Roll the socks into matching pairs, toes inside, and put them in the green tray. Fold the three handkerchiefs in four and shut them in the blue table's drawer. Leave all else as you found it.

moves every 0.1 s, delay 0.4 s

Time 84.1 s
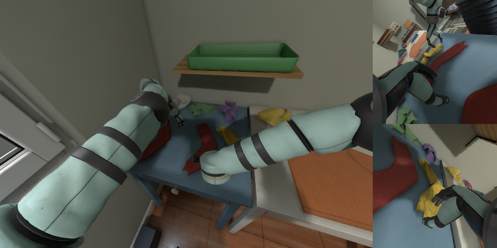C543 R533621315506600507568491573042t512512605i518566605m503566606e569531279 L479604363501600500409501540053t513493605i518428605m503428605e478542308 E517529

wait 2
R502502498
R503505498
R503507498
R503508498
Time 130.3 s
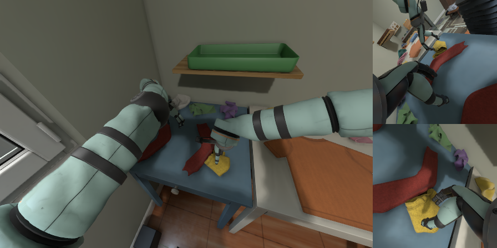C543 R527614321490597478538524589052t513507605i518572605m504572606e575524276 L479604363501600500409501540053t513493605i518428605m503428605e478542308 E517529

hold
hold
hold
hold
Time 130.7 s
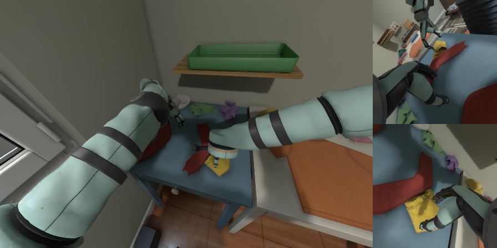C543 R526613319494599487540514590063t513502605i518577605m504577606e573522276 L479604363501600500409501540053t513493605i518428605m503428605e478542308 E517529

hold
R499500498502502499500t500498500i500502500m500502500
R497501498505504498500t500496500i500503500m500504500
R496503498509507496500i500504500
R494504497511508494500t500497500m500503500
R494505497512507494500t500498500i500503500m500503500
R496505497512505493500t500498500
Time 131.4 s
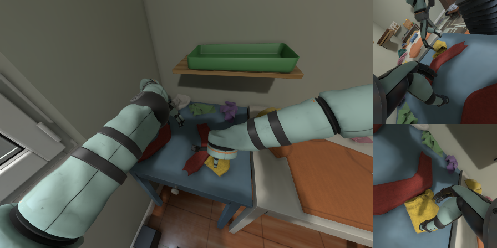C543 R526614319495599489542512590065t513501605i518578605m504578606e571522276 L479604363501600500409501540053t513493605i518428605m503428605e478542308 E517529

R498507496512502492500
R499508496512501493500
R499505498508500496500e491510503
Re507513504
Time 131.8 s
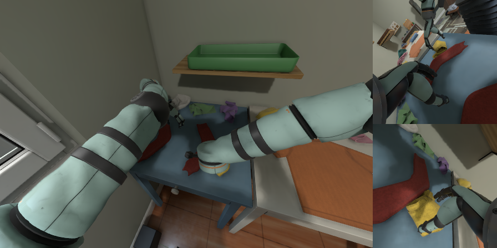C543 R524616319503600506552493585073t512497605i518582605m504582606e560523278 L479604363501600500409501540053t513493605i518428605m503428605e478542308 E517529

R501501498502500498500t500499500i500501500e507514504
R501505498507500496500
R499507497509500495500
R499506497507500495500
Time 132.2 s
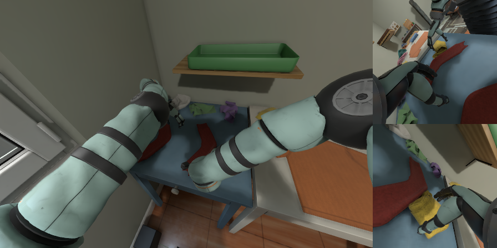C543 R524619319511597519552477583075t512496605i518583605m504583606e555526279 L479604363501600500409501540053t513493605i518428605m503428605e478542308 E517529

R500503499504500497500t500501500i500499500
R501502500t500510502i500493501m500497500
Rt500504500i500496500
R501500500499500501500i500497500m500496500
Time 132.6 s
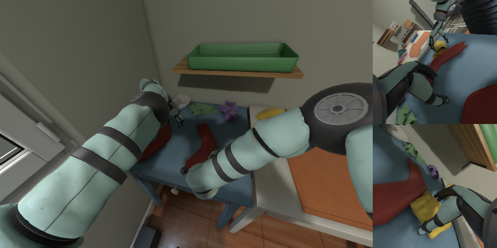C543 R524621318517594528550467580077t512494605i518584605m504583606e549530279 L479604363501600500409501540053t513493605i518428605m503428605e478542307 E517529

R502501501498500501500t500500499i500498500m500496500
R502500501498500501500t501502500i500496500m500496500
R502500501499500501500t500503500m500496500
R502500501499500501500t500504500m500495500
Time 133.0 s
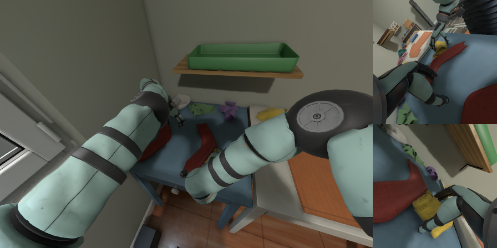C543 R524623319518594530549465579068t512499605i518579606m504581606e548531280 L479604363501600500409501540053t513493605i518428605m503428605e478542308 E517529

R502500501498500501500t500509500i500497500m500495500
R502499501498500502500t500509500i500496500m500495500
R502498501497500502500t500510500i500492500m500495500
R502498501496500502500t500503500i500496500m500495500
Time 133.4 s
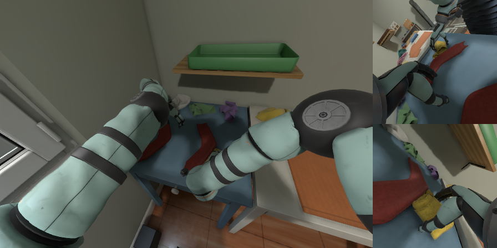C543 R524623320517595527550468580064t512499605i518576606m504576606e551531280 L479604363501600500409501540053t513493605i518428605m503428605e478542308 E517529

R501498501495500503500t500503500i500496500m500495500
R501498501495500504500t500503500i500496500m500494500
R502498501494500504500m500494500
R503498501493500505500t500504500i500495500m500494500
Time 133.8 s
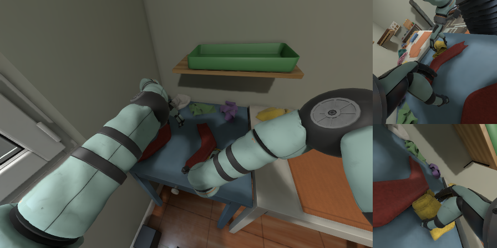C543 R525623320515596523551473582049t513509605i518570606m504570606e554531280 L479604363501600500409501540053t513493605i518428605m503428605e478542307 E517529

R502498502492500505500t500504500i500495500m500494500
R502497502491500506500t500504500i500494500
R502497502490500507500t500504500i500494500m500496500
R503497502490500507500t500505500i500495500
